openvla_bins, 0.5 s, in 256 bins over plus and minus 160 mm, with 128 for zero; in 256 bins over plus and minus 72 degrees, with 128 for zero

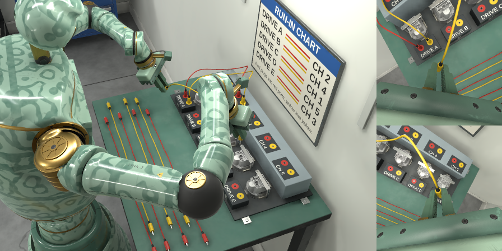R 141 22 1110, 38 49 78, 85 15 -50, 11. L -86 -136 1422, 41 59 70, -37 80 -46, 11. Base. Camera 1052, 0 -70 -71

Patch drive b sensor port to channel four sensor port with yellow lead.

171 114 168 166 154 138 0 162 165 109 107 136 89 0 128 128 128
